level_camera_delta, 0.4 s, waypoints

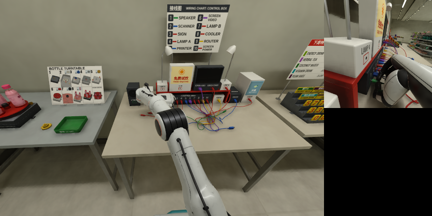R 57 590 841, 20 83 52, 97 -24 0, 0, tips 22 53 155, 26 78 158, 10 64 89, -14 61 80, -31 59 73. Base. Head -3 37. Camera 622, 0 60 80, 100 0 0

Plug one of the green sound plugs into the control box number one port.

R498496517501501501501t505524486i505477484m500500500r500500500l501500500 B500500500
